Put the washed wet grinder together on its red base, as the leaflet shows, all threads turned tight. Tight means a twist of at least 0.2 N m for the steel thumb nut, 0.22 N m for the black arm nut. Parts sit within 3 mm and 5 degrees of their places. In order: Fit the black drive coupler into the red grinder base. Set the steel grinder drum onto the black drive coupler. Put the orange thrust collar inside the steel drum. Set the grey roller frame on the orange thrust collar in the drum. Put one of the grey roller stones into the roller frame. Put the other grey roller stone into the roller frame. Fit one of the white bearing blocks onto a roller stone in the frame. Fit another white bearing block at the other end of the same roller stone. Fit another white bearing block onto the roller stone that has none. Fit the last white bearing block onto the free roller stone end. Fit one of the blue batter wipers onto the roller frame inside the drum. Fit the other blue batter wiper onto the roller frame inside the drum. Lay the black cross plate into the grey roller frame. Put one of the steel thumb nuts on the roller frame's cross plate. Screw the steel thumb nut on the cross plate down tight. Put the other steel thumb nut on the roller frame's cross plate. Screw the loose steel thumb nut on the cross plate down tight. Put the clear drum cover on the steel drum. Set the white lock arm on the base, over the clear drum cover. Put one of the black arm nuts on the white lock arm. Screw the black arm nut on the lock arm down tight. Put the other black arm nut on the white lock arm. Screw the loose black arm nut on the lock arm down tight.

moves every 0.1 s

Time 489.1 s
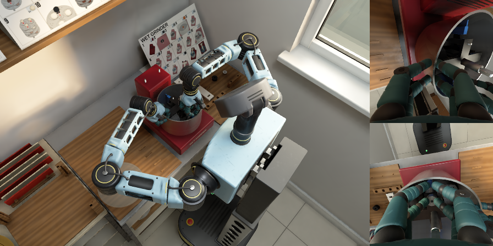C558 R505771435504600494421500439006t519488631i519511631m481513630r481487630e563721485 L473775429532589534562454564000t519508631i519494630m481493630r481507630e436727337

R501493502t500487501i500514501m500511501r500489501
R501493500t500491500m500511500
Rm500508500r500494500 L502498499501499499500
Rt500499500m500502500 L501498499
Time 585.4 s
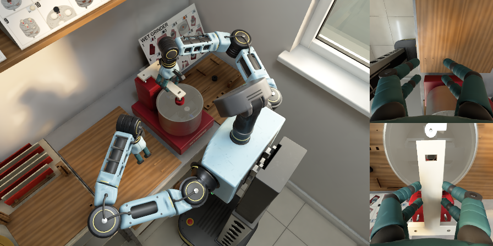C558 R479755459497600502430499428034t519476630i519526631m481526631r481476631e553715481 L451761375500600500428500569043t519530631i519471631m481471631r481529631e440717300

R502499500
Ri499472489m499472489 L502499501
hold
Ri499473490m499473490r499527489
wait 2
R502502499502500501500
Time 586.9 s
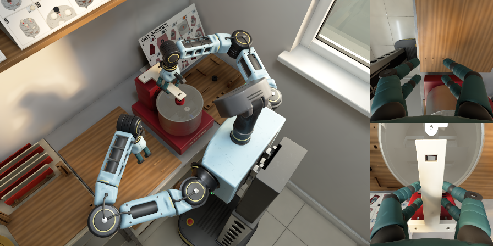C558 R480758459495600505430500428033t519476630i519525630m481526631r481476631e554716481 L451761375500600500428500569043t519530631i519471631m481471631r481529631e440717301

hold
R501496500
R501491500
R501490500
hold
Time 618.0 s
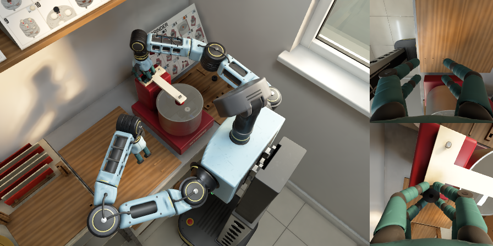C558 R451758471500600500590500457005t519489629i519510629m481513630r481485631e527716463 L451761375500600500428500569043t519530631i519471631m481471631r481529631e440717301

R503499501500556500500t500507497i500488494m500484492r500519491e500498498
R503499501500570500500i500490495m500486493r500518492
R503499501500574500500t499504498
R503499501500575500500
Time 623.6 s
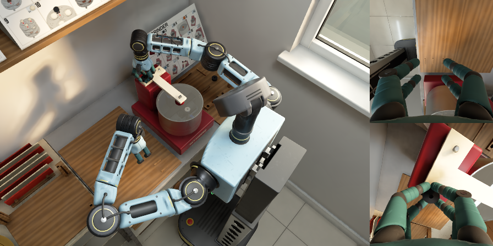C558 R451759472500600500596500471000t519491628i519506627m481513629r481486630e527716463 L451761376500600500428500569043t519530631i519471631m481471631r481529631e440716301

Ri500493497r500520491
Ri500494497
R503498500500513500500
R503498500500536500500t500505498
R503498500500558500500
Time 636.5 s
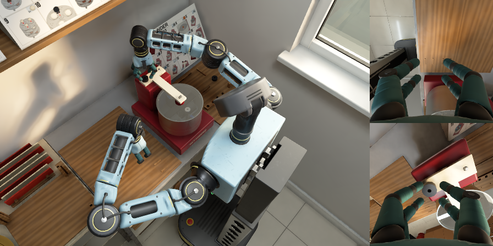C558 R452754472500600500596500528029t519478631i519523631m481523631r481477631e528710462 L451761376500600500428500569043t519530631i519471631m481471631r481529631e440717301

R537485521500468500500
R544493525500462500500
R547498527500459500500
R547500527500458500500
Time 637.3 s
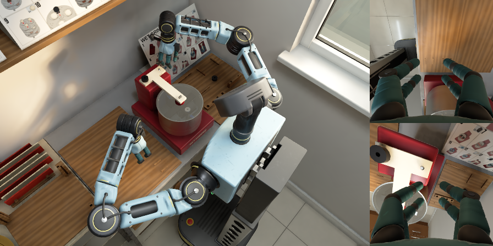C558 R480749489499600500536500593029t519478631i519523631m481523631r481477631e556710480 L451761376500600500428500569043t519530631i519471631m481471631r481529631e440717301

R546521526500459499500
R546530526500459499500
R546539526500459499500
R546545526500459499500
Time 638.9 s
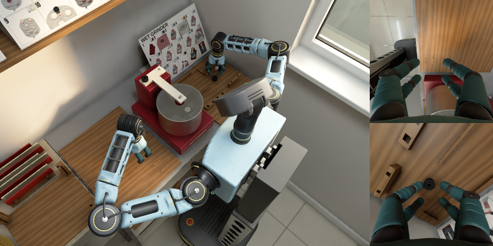C558 R540808525500600499400500503029t519478631i519523631m481523631r481477631e600731482 L451760376500600500428500569043t519530631i519471631m481471631r481529631e440717301

R506521502
hold
hold
hold
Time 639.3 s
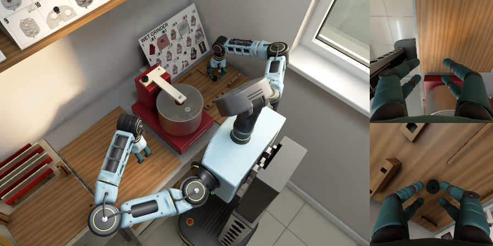C558 R541813526500600500400500498029t519478631i519523631m481523631r481477631e600733482 L451761376500600500428500569043t519530631i519471631m481471631r481529631e440717301

hold
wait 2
R499499498
R498499498
hold
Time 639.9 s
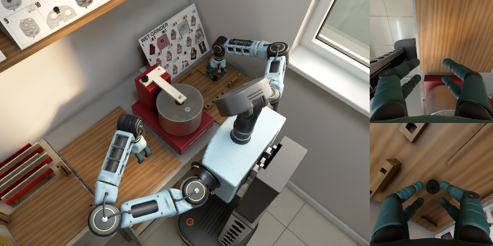C558 R541813525500600500400500498029t519478631i519523631m481523631r481477631e600733482 L451761376500600500428500569043t519530631i519471631m481471631r481529631e440717301

hold
hold
R500507499
R500515498t500501500i500498500m500498499r500503499
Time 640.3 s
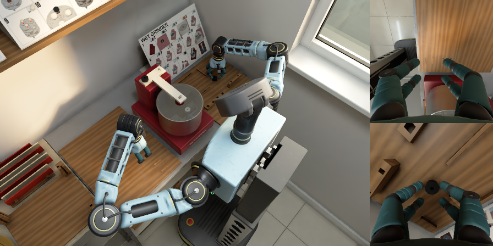C558 R541814525500600500400500498029t519478631i519523631m481523631r481477631e599733483 L451761376500600500428500569043t519530631i519471631m481471631r481529631e440717301

R500520498t500504499i500493498m500493498r500508498
R500519498t499500500i500499500m500499500r500502500
R500512499500500500500t500500501r500499500e492501503
Rt500499501
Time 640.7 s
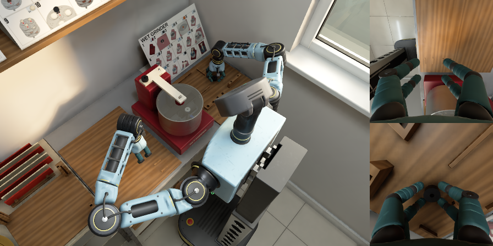C558 R540821525500600500400500498025t518479631i519521631m481520631r481480631e597734483 L451761376500600500428500569043t519530631i519471631m481471631r481529631e440717301

R500500499
Rt500506499i500496500m500495500r500504500
Rt500506500m500495500r500510500
Rt500505500i500495500m500495500r500504500
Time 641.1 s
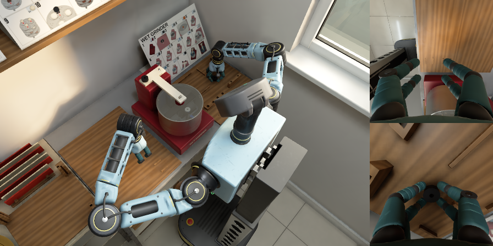C558 R540821525500600500400500498018t519484631i519518631m481517631r481484631e597734483 L451760376500600500428500569043t519530631i519471631m481471631r481529631e440717301

Rt500505500i500495500m500495500r500504500
Rt500504500i500496500m500495500r500504500
Ri500496500
Rt500507497i500490496m500489496r500510496
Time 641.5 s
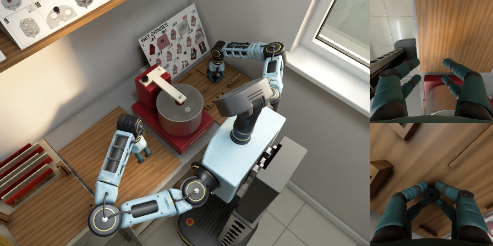C558 R540820525500600500400500498010t519487631i519514631m481514631r481487631e597734483 L451761376500600500428500569043t519530631i519471631m481471631r481529631e440717301

Rt500513493i500481490m500479489r500519490
Rt500514493i500480490m500479489r500520490
Rt500510495i500484492m500483491r500516492
Rt499510495i500483492r500516492
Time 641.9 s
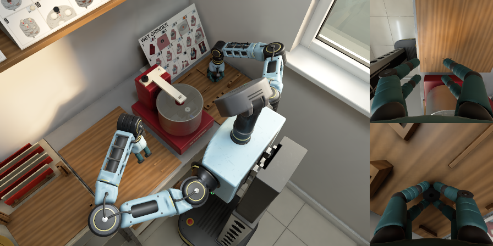C558 R540821525500600500400500498006t520489630i519511630m481509629r481490629e597734483 L451761376500600500428500569043t519530631i519471631m481471631r481529631e440717301

Rt499511495i500482491r500517491
Rt499512495
Rt499513494i500480490m500484492r500517491
hold
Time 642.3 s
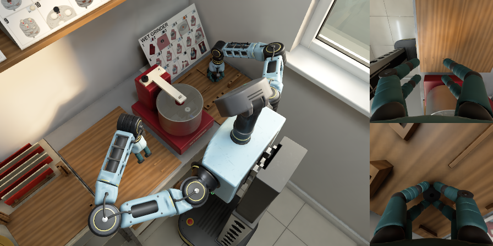C558 R540821525500600500400500498006t519489629i519511630m481509629r481491629e597734483 L451761376500600500428500569043t519530631i519471631m481471631r481529631e440717301

R500492499500499500500
R499480498500498500500
R492466494500491500500
R482455489500480499500
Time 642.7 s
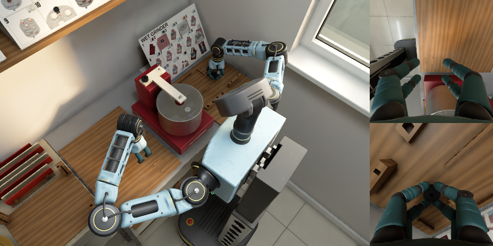C558 R539813524499600500400500492006t519489629i519512630m481509629r481492629e598733483 L451761376500600500428500569043t519530631i519471631m481471631r481529631e440717301

R472448484500469499500
R465444481500463499500
R462443480500460499500
R461443479499458499500t499512494m501485492r501516492
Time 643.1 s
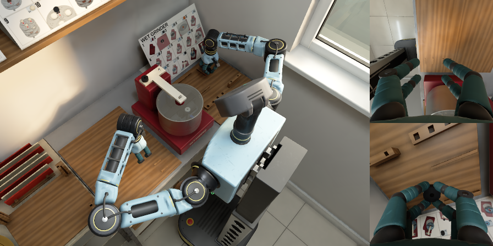C558 R527795519500600501412501452006t519489629i519512630m481509629r481492629e596729484 L451761376500600500428500569043t519530631i519471631m481471631r481529631e440717301

R461443479499458499500e472483506
R461443478499458499500
R462442478500458499500t499513494i501479489r501516492
R462443478500458499500t499514494i501478488m501484492r501517491
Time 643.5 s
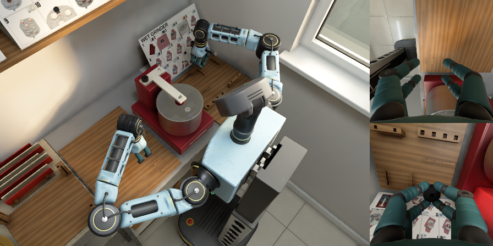C558 R514775512501600500447501415006t519489629i519511630m481509629r481492629e587724486 L451761376500600500428500569043t519530631i519471631m481471631r481529631e440717301

R462443479499458499500i501478488m501483492r501517491
R462444479499459499500i501478488m501483492
R462448479499459499500i501478488m501483492r501516492
R463456479499460500500e459479494
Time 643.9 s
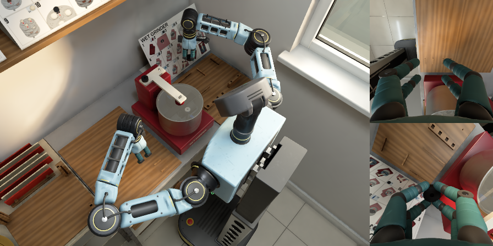C558 R501757505502600500493500400006t519489629i519511630m481509629r481492629e574717486 L451761376500600500428500569043t519530631i519471631m481471631r481529631e440717301

R463466479499459500500t499513494i501479488m501484492r501516492
R463477479499459500500
R463487479500459500500i501479489m501485493r501515492
R462494479499459500500
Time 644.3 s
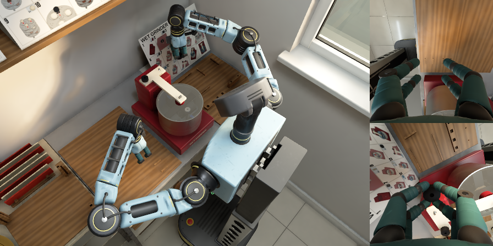C558 R488749498503600500540499409006t519489629i519511630m481509629r481492629e561712483 L451761376500600500428500569043t519530631i519471631m481471631r481529631e440716301

R462497479499459500500
R462499480499459500500
R463499480500459500500e461496481
R463500479499459500500i501480489m501485493r501515493e461495477
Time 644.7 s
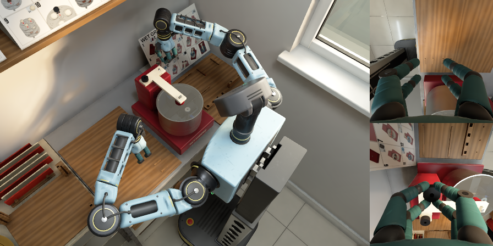C558 R476749492504600500575497434006t519489629i519511630m481509629r481492629e547712478 L451761376500600500428500569043t519530631i519471631m481471631r481529631e440717301

R468503482499464500500i501480489m501485493r501515493e466500479
R477510486500473500500i501480489m501485493r501515493e476503485
R487513492500484501500i501480489m501485493r501515492e487506493
Rt498512494i501480489m501486493r501515492
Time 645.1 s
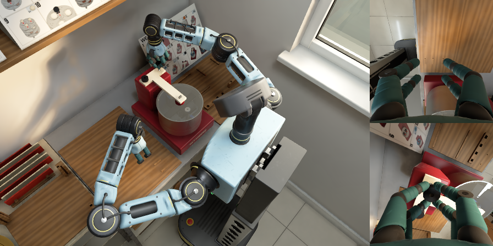C558 R466752487505600500594496465006t519489629i519511630m481509629r481492629e538712472 L451761375500600500428500569043t519530631i519471631m481471631r481529631e440717301

R500504499i501480489m501486493r501515492
Ri501480489m501486493r501514492
Rt499513494i501479488m501485492r501515492
Rt499514494i501478488m501484492r501516492
Rt499515493i501477487m501483491r501517491
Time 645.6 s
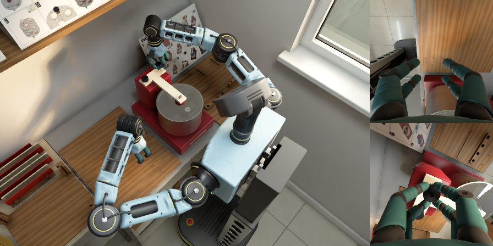C558 R466753487504600500594496466006t519489629i519511629m481509629r481492629e538712472 L451761376500600500428500569043t519530631i519471631m481471631r481529631e440717301

Ri501477487m501483491r501517491
R503500500i501477487m501483491r501517491
Ri501477487m502483491r501517491
R503500500i501477487m502483491r502516491
Ri501477487m502483491r502516491
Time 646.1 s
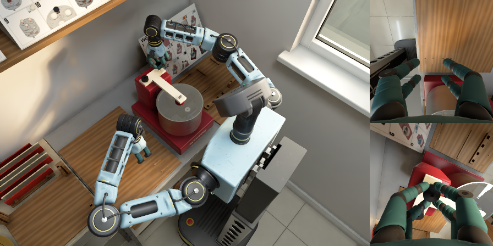C558 R466753487504600500594496466006t519489629i519511629m481509629r481492629e539712472 L451761376500600500428500569043t519530631i519471631m481471631r481529631e440717301

R502499500i501477487m502483491r502516491
Ri501477487m502483492r502516491
Ri501477487m502483492r502516492
R501500500i501477487m502483492r502516492
R501503500500499500500i501477487m502483492r502516492
R501507500i502477487m502483492r502516492
R501508500499499500500t499514494i502478487m502484492r502516491
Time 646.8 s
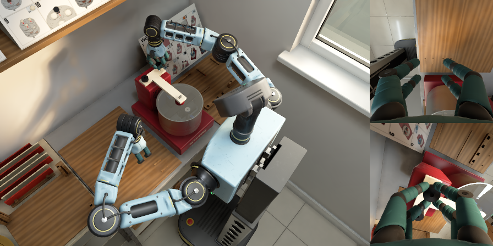C558 R466754487504600500594496466006t519489629i519511629m481509629r481492629e538713472 L451761376500600500428500569043t519530631i519471631m481471631r481529631e440717301

R502507500i502478487m502484492r502516491
R502506500i502478487m502484492r502516492
R502506499i502478488m502484492r502516492
R502505499i502478488m502484492r502516492
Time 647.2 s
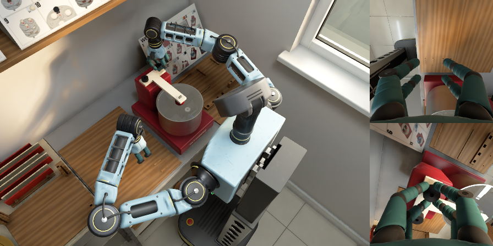C558 R466756487504600499594496467006t519489630i519511629m481509629r481492629e539714473 L451761376500600500428500569043t519530631i519471631m481471631r481529631e440717301

R501504499i502478488m502484493r502516492
R501503500i502478488m502484493r502516492
Ri502478488m502484493r502516492
Ri502479488m502485493r502516492
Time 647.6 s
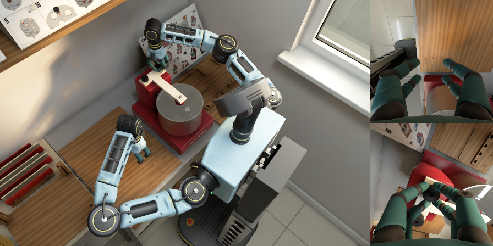C558 R466758487504600499594496467006t519488630i519511629m481508629r481492629e539715473 L451761376500600500428500569043t519530631i519471631m481471631r481529631e440717301

Rt499514494i502479488m502486493r502515492
Ri502479488m502486493r502515492
Ri502479488m502486493r502515492
R502500500500513500500t499511495i502483491m502490495r502511494
R502500500500536500500t499509496i502486493m502493497r502508496
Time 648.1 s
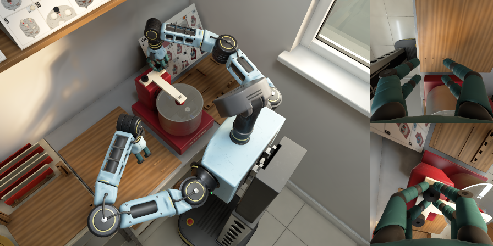C558 R466758487504600499593496464006t519488630i519511629m481509629r481492629e539715473 L451761376500600500428500569043t519530631i519471631m481471631r481529631e440717301

R502500501501558501500t499508497i502487494m502494498r502506497
R502499501501569501500i502488494m502495498r502506497e502499501
R503499501501573501500t499507497i502489494m502495498r502506497
R503499502501574500500i502489495m502495498r502505498
